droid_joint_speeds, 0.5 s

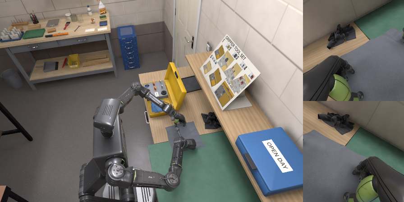R joints 68 13 -87 80 37 -61 80, 560 53 15, -2 22 -97, 100 4 -2, 32, tips 15 14 125, 15 79 125, 6 44 74, -10 41 66, -21 39 60. L joints 80 55 -104 95 53 -37 67, 551 246 15, -1 -22 -98, -100 -3 2, 32, tips 15 -14 125, 15 -79 125, 6 -44 75, -10 -40 66, -21 -39 59. Torso joints 396. Base. Camera 207 -699 1397, 8 68 -73, 98 -18 -6

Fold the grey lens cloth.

[0.01, -0.01, 0.01, -0.05, 0.04, 0.01, -0.04, 0.95, 0.002, 0.039, -0.006, 0.003, -0.039, -0.005, 0.001, 0.000, -0.009, 0.000, 0.000, -0.009, 0.002, 0.000, -0.007, 0.00, -0.02, 0.00, -0.04, 0.04, 0.01, -0.03, 0.95, 0.001, -0.040, -0.006, 0.004, 0.042, -0.006, 0.000, 0.000, -0.009, 0.000, 0.000, -0.009, 0.001, 0.000, -0.007, 0.000, 0.000, 0.000, 0.000]
